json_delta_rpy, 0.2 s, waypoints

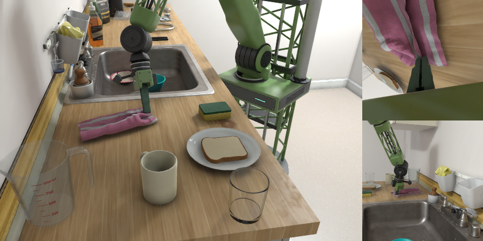R 775 66 917, 22 41 -88, -41 -78 -47, 2. Camera 1355 790 1432, -62 -60 -51, -70 71 0

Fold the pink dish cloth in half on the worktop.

{"arm": {"position": {"x": -4.2, "y": -7.8, "z": 2.8}, "rotation": {"roll": 0.0, "pitch": 0.0, "yaw": 3.1}, "grip": 0.00}}
